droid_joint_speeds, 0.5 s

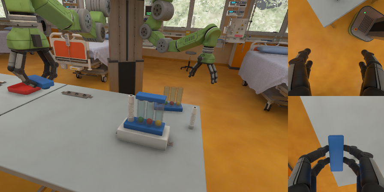R joints 24 37 59 16 121 146 -34, 593 -430 243, 0 0 -100, -65 76 0, 29, tips 18 -22 146, 18 24 146, -18 24 146, -18 -22 146. L joints 29 -39 91 63 116 153 111, 383 361 137, 1 0 -100, -91 -40 -1, 126, tips 18 74 147, 18 -74 147, -18 -74 147, -18 74 147. Torso joints 762. Base. Camera 1130 -274 415, -86 31 -41, 32 95 5

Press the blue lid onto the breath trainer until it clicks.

[-0.42, -0.14, 0.24, -0.03, -0.17, 0.20, 0.09, 0.89, 0.000, 0.000, 0.000, 0.000, 0.000, 0.000, 0.000, 0.000, 0.000, 0.000, 0.000, 0.000, 0.00, 0.00, 0.00, 0.00, 0.00, 0.00, 0.00, 0.00, 0.000, 0.000, 0.000, 0.000, 0.000, 0.000, 0.000, 0.000, 0.000, 0.000, 0.000, 0.000, 0.000, 0.000, 0.000, 0.000]
